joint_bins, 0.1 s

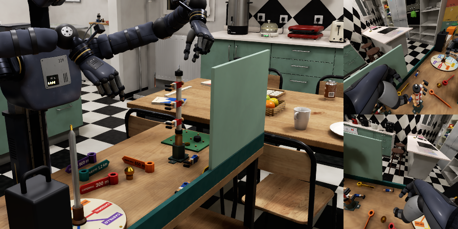R joints 116 50 -99 111 -102 64 -95, 560 -130 293, 7 40 -91, 98 -17 0, 17, tips 15 24 124, 15 70 125, 7 44 74, -10 40 66, -21 39 60. L joints 112 45 -88 75 115 -70 16, 615 183 369, -15 -36 -92, -91 40 -1, 22, tips 15 -21 124, 16 -72 126, 7 -44 74, -10 -40 66, -22 -39 60. Torso joints 657. Base. Camera 1373 -966 600, -56 77 -30, 81 59 0

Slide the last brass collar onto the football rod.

128 128 128 128 128 128 128 46 128 128 128 128 128 128 128 128 128 128 128 128 128 128 128 128 128 128 128 128 128 128 61 128 128 128 127 126 128 128 128 128 128 128 128 128 128 128 128 128 128 128
